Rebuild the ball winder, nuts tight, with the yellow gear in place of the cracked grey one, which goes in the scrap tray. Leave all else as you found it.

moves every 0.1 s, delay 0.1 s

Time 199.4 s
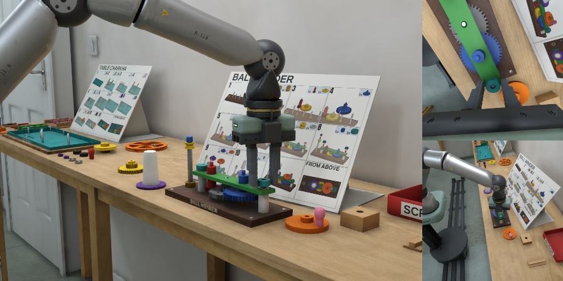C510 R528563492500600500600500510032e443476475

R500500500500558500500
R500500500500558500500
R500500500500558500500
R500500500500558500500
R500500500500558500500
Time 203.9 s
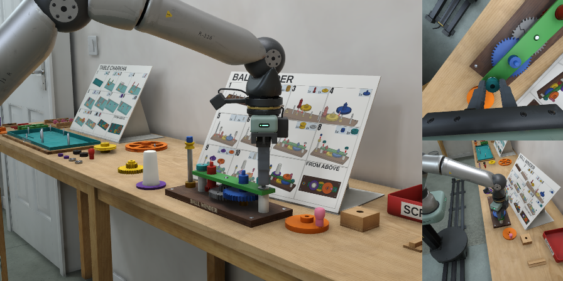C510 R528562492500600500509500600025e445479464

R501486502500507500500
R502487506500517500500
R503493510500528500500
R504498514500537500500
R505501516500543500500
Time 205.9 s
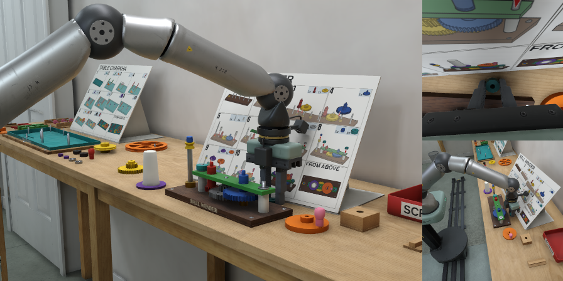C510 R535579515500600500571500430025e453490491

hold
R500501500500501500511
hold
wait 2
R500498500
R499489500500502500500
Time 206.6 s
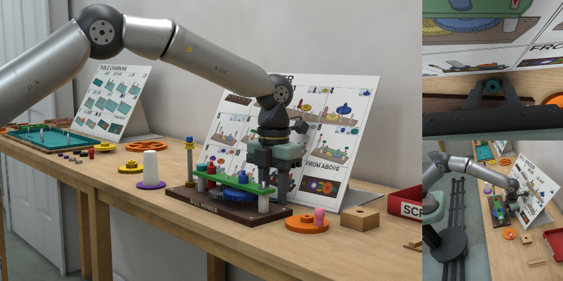C510 R535580515500600500571500429036e453490491

R497479501500507500500
R490472504500519500500
R483469507500532500496
R479472509500539500500
R478477509500543500500
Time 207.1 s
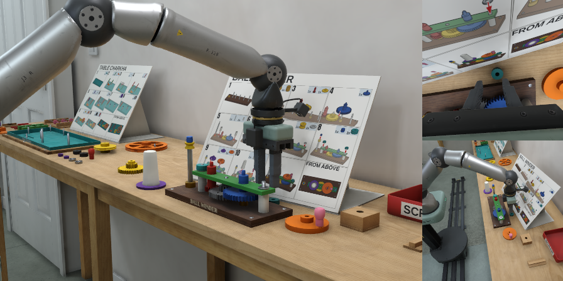C510 R530566517500600500541500409032e445481494

R478482510500544501500
R478485510500544501500
R478488509500545500500
R477488509500545500500
R477489509500544500500
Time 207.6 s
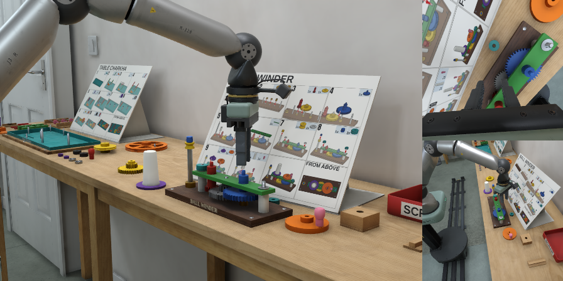C510 R517558522501600500458501409032e432472500

R478491509500544501500
R478492510500544501500
R478495510500544500500
R477499509500544500500
R479503508500541500500
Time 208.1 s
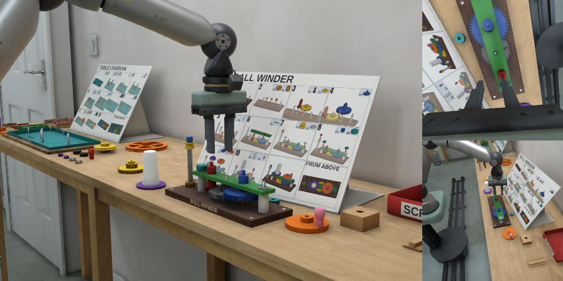C510 R505554528500600500404500472032e421466505

R483512507500534500500
R487518505500525501500
R494521502500514501500
R498519501
R500512500
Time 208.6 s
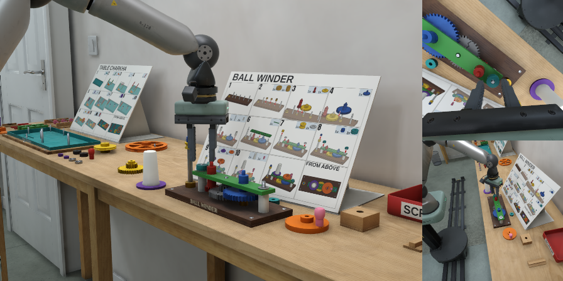C510 R498562531500600500402500520032e418466509

R500505500500500500481
R500501500
hold
hold
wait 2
R500500500500476500500
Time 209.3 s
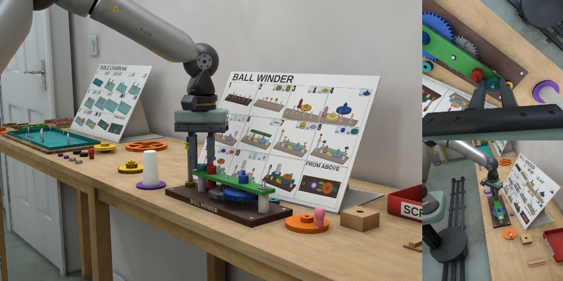C510 R498564531500600500401500515024e419467510

R500500500500453500500
R500500500500445500500
R500500500500445500500
R500500500500445500500
R500500500500445500500
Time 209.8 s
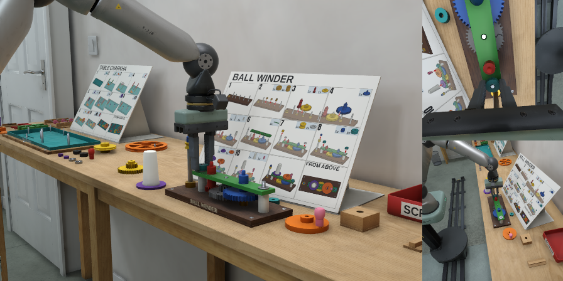C510 R498564531500600500430500429024e421466503

R500500500500445500500
R500500500500445500500
R500500500500445500500
R500500500501445500500
R500500500501445500500
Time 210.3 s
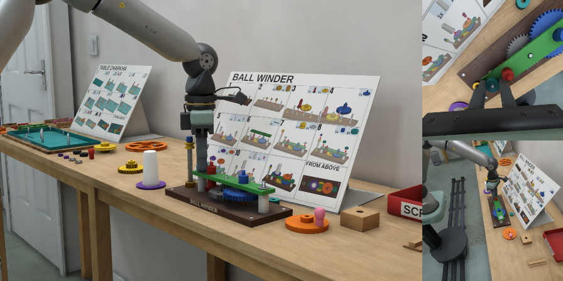C510 R498564530500600500528500404024e424465497

R500500500500445500500
R500500501500445500500
R500500501500445501500
R500500501500445501500e508502486
R500500501500445500500
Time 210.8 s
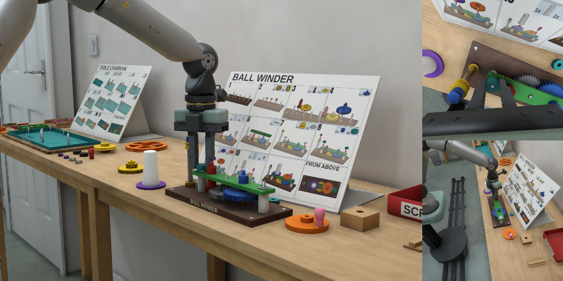C510 R498564530500600499597500477024e427465491

R500500501501445500500
R500500501501445500500
R500500501500445500500
R500500501500446500500
R499500501500445501500
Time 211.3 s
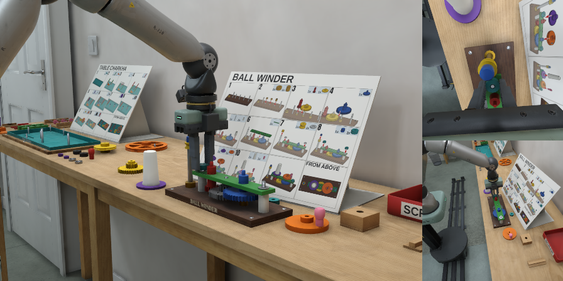C510 R498564530501600500568500574024e430466484

R499500501500449501500
R499500501500469501500
R499500500500489501500
hold
hold
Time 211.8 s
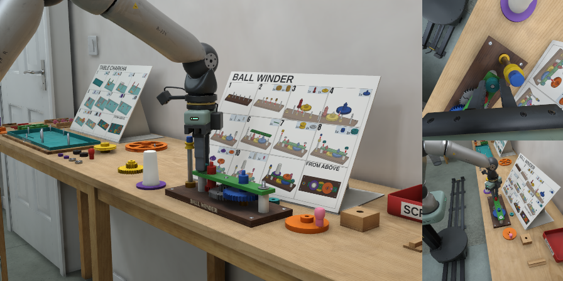C510 R498564530500600500524500597024e432467481

R499500500500525500510
R499500500500550500508
R500496500500558501500
R501493500500559501500
R500493500500559500500
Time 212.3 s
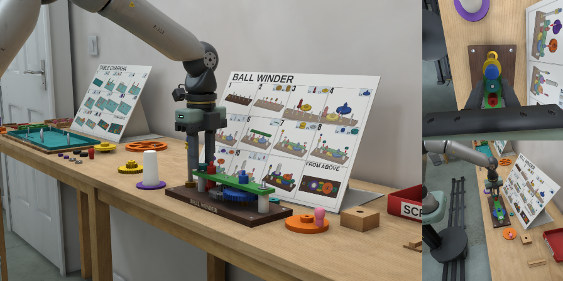C510 R498562531500600500593500538032e429466486

R499494500500558500500
R500497499500558500500
R501499500500558500500
R500500500500558500500
R500500500500558500500
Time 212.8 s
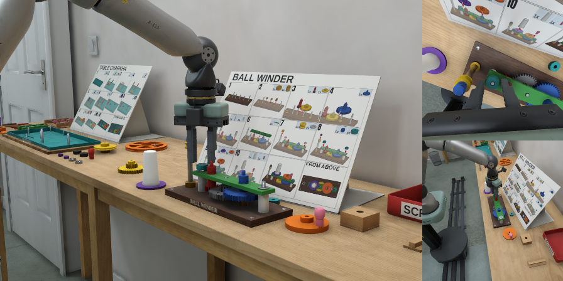C510 R498561531500600500581500442032e425464492

R500500500500558501500
R500500500500558501500
R500500500500558500500
R500500500500558500500
R500502500500558500500
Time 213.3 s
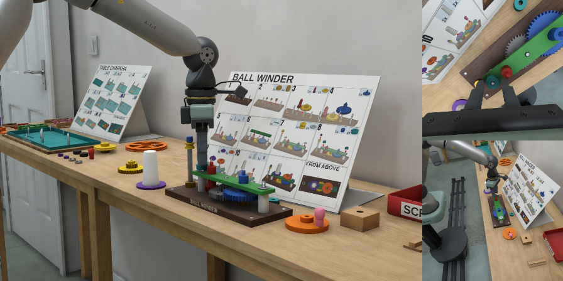C510 R498561531500600500472500404032e422464498

R500505500500558500500
R500508500500558500500
R500508500500558500500
R500505500500558500500
R500501500500550500480
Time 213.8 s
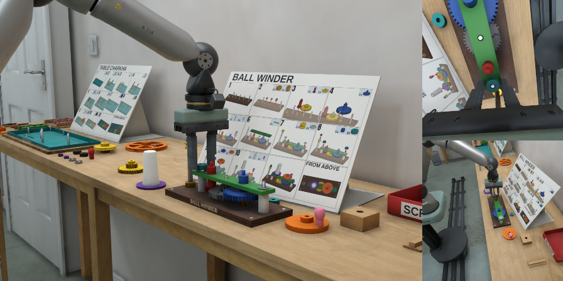C510 R498564531500600500404500472032e420466506

R500500500500508500500
R500500500500464500500
R500500500500445500500
R500500500500442500500
R500500500500442500500
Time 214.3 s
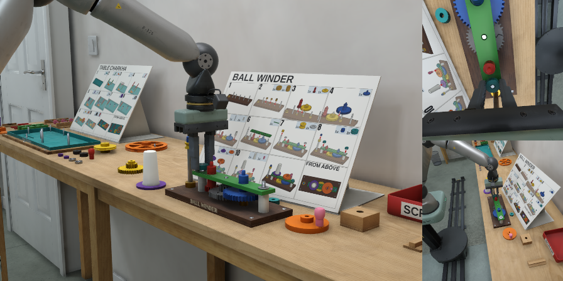C510 R498564531500600500431500428025e421465503

R500500500500441500500
R500500500500441500500
R500500500500442500500
R500500500500442500500
R500500500500442500500
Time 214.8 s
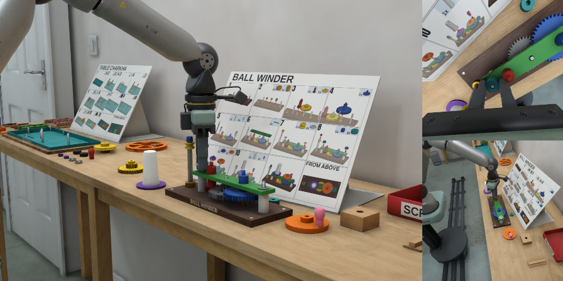C510 R498564530500600500535500406025e424465496

R500500500500442500500
R500500500500442500500e507501486
R500500500500442500500
R500500501500442500500
R500500501500442500500
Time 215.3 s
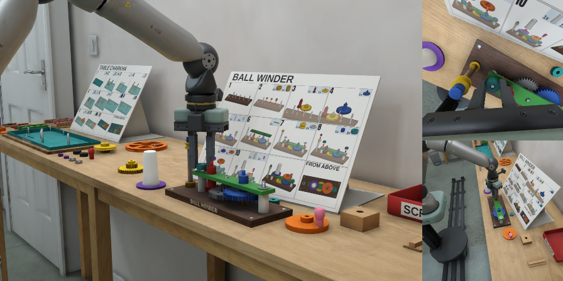C510 R498564530500600500600500490025e428465489

R500500501500442500500
R500500501500442500500
R500500501500442500500
R500500500500442500500
R500500500500446500500
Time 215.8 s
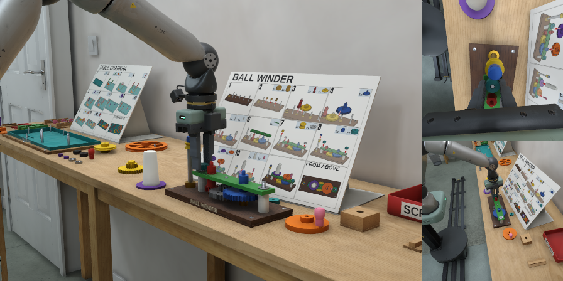C510 R498563530500600500552500585025e431467483

R499500500500466500500
hold
hold
hold
R499500500500525501510
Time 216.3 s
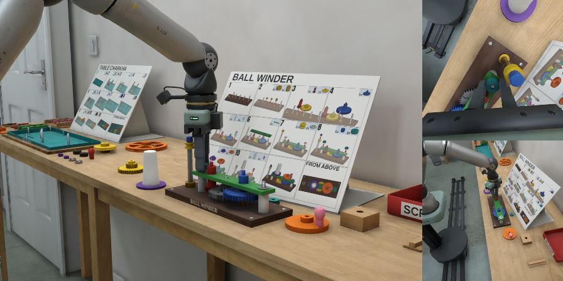C510 R498563530501600500524500597025e432467481

R499499500500550501508
R500497500500558500500
R500494500500559500500
R500493500500559500500
R500494500500558500500
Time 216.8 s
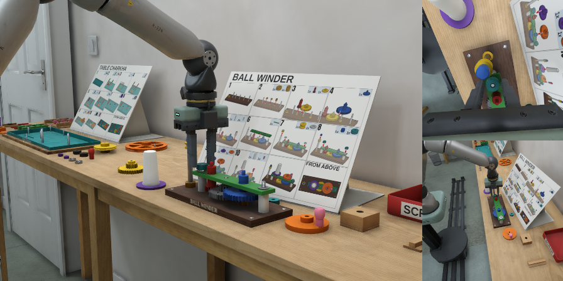C510 R498561531500600500596500527033e428465487

R500497500500558500500
R500499500500558500500
R500500500500558501500
R500500500500558501500
R500500500500558500500
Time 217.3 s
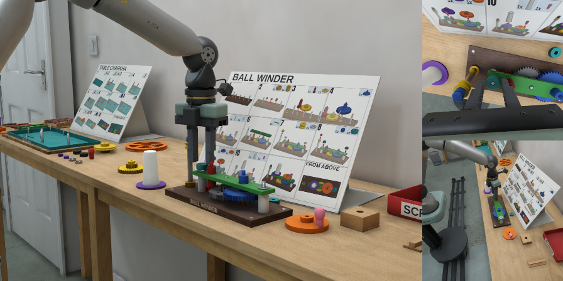C510 R498561531500600500567500425033e424464493

R500500500500558500500
R500500500500558500500
R500501500500558500500
R500502500500558500500
R500505500500558500500
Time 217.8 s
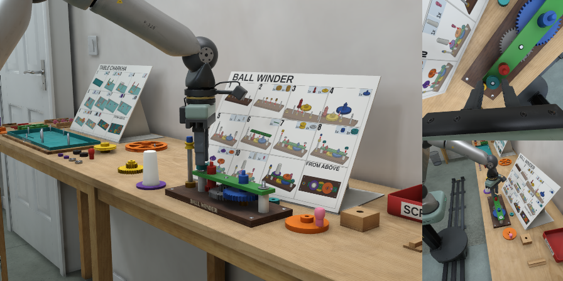C510 R498561531500600500462500408033e421464500

R500507500500558500500e499502510
R500507500500558500500
R500504500500558500500
R500501500500550500480
R500500500500509500500
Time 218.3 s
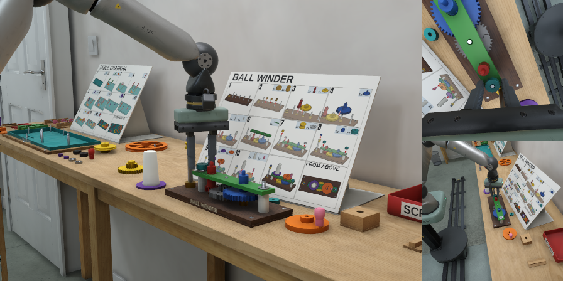C510 R498563531500600500401500489025e420466506

R500500500500464500500
R500500500500445500500
R500500500500442500500
R500500500500442500500
R500500500500441500500
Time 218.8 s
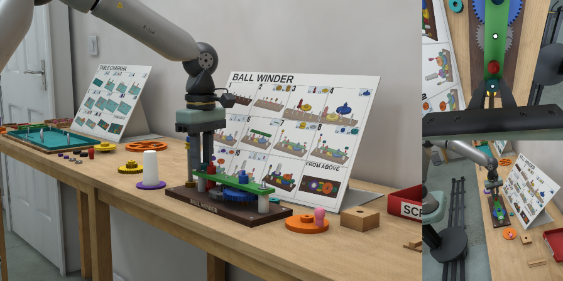C510 R498563531500600500448500414024e422465500

R500500500500441500500
R500500500500442500500
R500500500500442500500
R500500500500442500500
R500500500500442500500
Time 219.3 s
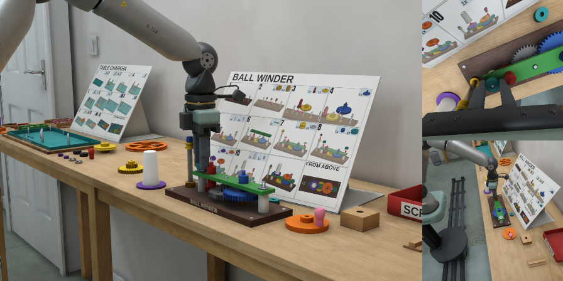C510 R498563530500600500555500416024e425465494

R500500501500442500500
R500500501500442500500
R500500501500442500500
R500500501500442500500
R500500501500442500500
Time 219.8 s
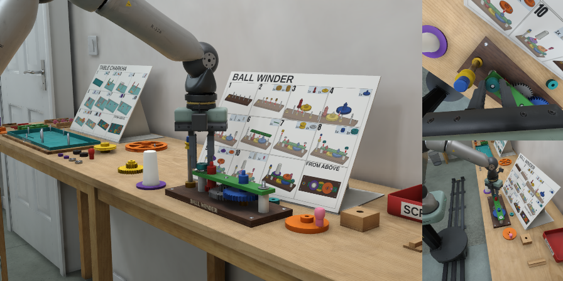C510 R498563530500600500599500513024e428465488

R500500501500441500500
R500500501500441500500
R499500501500442500500e509504485
R499500501500447500500
R499500501500467500500
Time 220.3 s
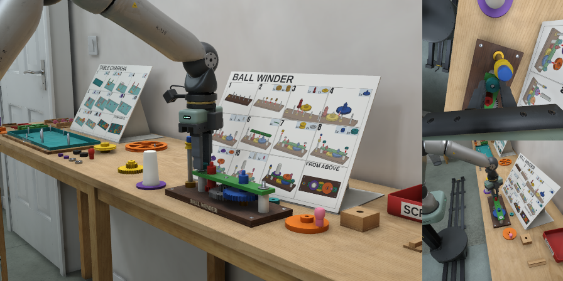C510 R498563530500600500534500594024e432467480

R499500500500488500500
hold
hold
R499500500500526501510
R499500500501551501508
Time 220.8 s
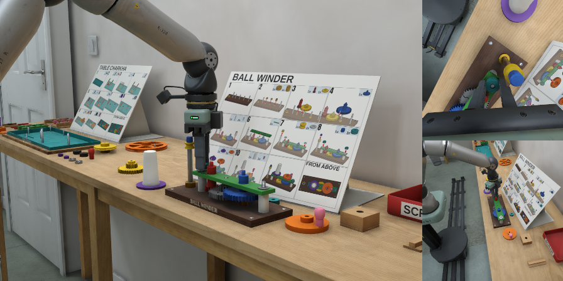C510 R498563530500600500538501592030e432467481

R499497500500558500500
R500494500500559500500
R500494501500559500500
R501495500500558500500
R500497500500558500500
